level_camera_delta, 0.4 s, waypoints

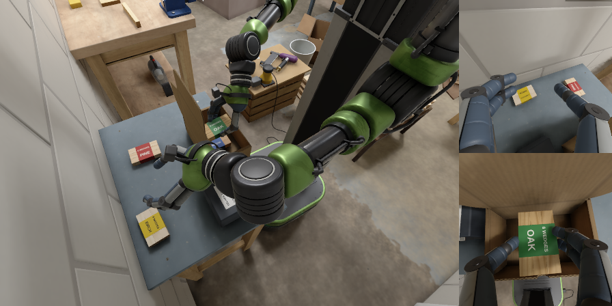R -25 547 443, -46 85 -26, -49 0 87, 53, tips 0 -33 145, 12 34 146, -12 39 147. L -141 415 187, -83 56 -2, -4 -3 100, 60, tips 0 39 145, 12 -38 147, -12 -38 147. Base. Camera 662, 2 85 53, 100 -2 0

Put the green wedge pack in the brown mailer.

R490566498497500504485t500511498i500494499m500487498 L500500500500500499501t500500500i500501500m500500500 B499501500
